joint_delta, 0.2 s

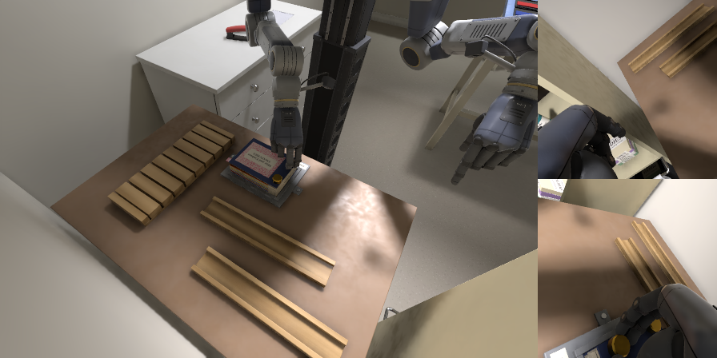R joints -65 9 13 87 -10 -57 12, 351 143 69, 3 3 -100, 75 67 4, 18, tips 14 31 124, 24 64 125, 6 62 125, -10 42 56, -22 42 51. L joints -31 -29 97 114 58 -88 -42, 230 470 190, 0 0 -100, -99 -11 0, 63, tips 15 7 124, 15 -99 126, 6 -44 74, -10 -40 66, -21 -39 59. Torso joints 753. Base. Camera 742 383 571, -48 -38 -79, -63 77 1

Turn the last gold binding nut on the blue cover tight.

R426534503462306416820485t503511497i499495499m500495498r500501499l500501499 L500500499499499501500501t500500500i500499500m500500500r500499500l500500500
